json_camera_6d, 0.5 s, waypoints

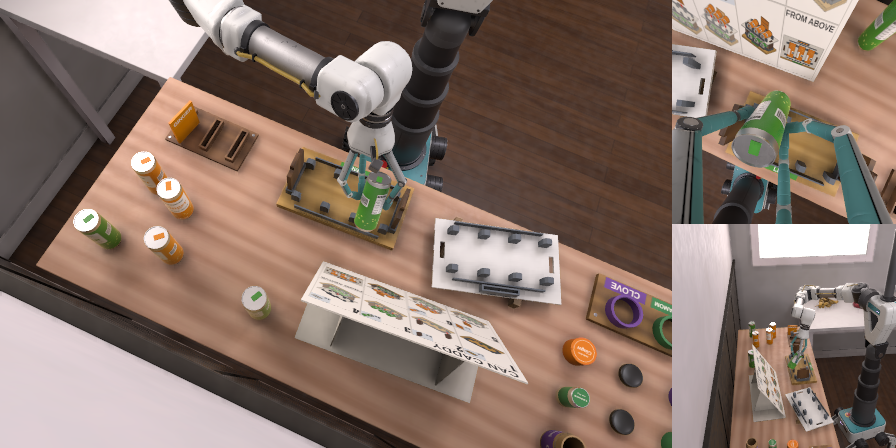R 53 -61 936, -6 59 80, -88 -40 24, 31, tips 0 -54 200, 5 3 196, -5 3 196. Base. Camera 991, 7 -34 -94
{"arm": {"position": [0.053, -0.061, 0.936], "rotation": [-0.465, 0.695, -0.548, -0.883, -0.404, 0.237], "gripper": 0.031, "thumb": [0.000, -0.054, 0.200], "index": [0.005, 0.003, 0.196], "middle": [-0.005, 0.003, 0.196]}, "base": [0.000, 0.000, 0.000]}

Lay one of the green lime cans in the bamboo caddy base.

{"arm": {"position": [0.055, -0.057, 0.944], "rotation": [-0.457, 0.701, -0.548, -0.888, -0.394, 0.236], "gripper": 0.016, "thumb": [0.000, -0.043, 0.200], "index": [-0.003, -0.004, 0.192], "middle": [0.003, -0.004, 0.192]}, "base": [0.000, 0.000, 0.000]}
